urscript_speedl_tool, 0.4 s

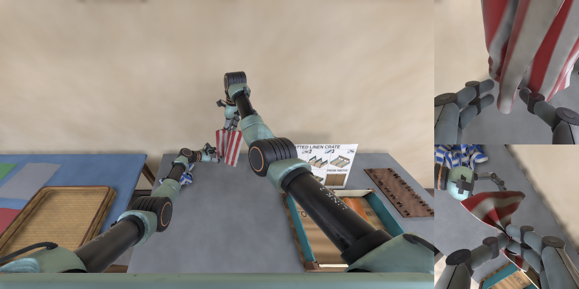R 66 481 534, 0 100 0, 58 0 82, 0, tips 0 -6 143, 12 7 145, -12 7 145. L 9 693 542, 72 50 47, 55 0 -84, 34, tips 0 26 146, 12 -25 146, -12 -25 146. Base. Head 0 48. Camera 887, 0 74 67, 100 0 0

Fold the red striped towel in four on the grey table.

speedl(in_tool([0.000, 0.000, 0.000, 0.00, 0.00, 0.00]), a=5) # right
rq_move(255) # right
set_thumb([0.000, 0.000, 0.000]) # right
set_index([0.000, 0.000, 0.000]) # right
set_middle([0.000, 0.000, 0.000]) # right
speedl(in_tool([0.000, 0.000, 0.000, 0.00, 0.00, 0.00]), a=5) # left
rq_move(217) # left
set_thumb([0.000, -0.017, 0.000]) # left
set_index([0.000, 0.013, 0.000]) # left
set_middle([0.000, 0.014, 0.000]) # left
set_base([0.000, 0.000, 0.000])
set_head([0.00, 0.00])
